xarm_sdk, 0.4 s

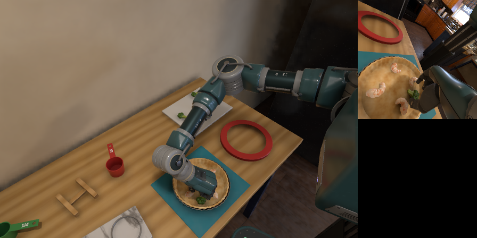R 362 54 877, 0 0 -100, -91 -42 0, 27, tips 15 18 124, 15 76 125, 6 44 74, -10 40 66, -21 39 60. Base. Camera 262 422 1603, 32 -62 -72, -89 -46 0
arm.set_servo_cartesian([362.5, 53.9, 876.7, 179.9, 0.0, -64.9])
arm.set_gripper_position(239)
arm.move_thumb(14.9, 18.0, 124.2)
arm.move_index(14.6, 76.4, 125.4)
arm.move_middle(6.5, 43.6, 74.4)
arm.move_ring(-10.0, 40.3, 66.0)
arm.move_little(-21.4, 38.9, 59.8)
base.move(0.0, 0.0, 0.0)

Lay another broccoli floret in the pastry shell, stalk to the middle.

arm.set_servo_cartesian([396.7, -36.8, 888.5, 179.9, 0.1, -71.7])
arm.set_gripper_position(259)
arm.move_thumb(14.9, 16.4, 124.1)
arm.move_index(14.5, 77.7, 125.4)
arm.move_middle(6.4, 43.7, 74.5)
arm.move_ring(-10.1, 40.4, 66.1)
arm.move_little(-21.3, 38.7, 59.9)
